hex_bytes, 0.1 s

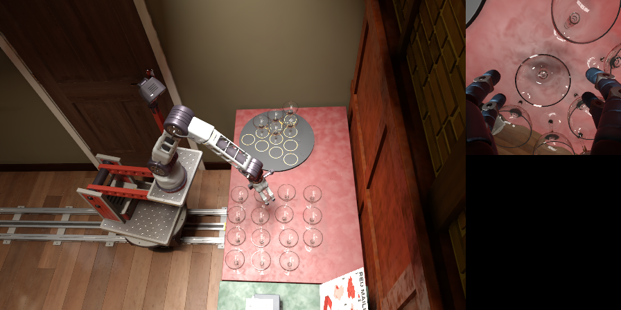R -83 1713 934, 11 99 8, 52 1 -85, 111, tips 19 -64 147, 18 63 147, -18 63 147, -18 -63 147. Base. Camera 1852, -11 82 56, 99 13 0

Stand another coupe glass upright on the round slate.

7F880282C8008008001F880181A8018008008008007EF801800800800800800800
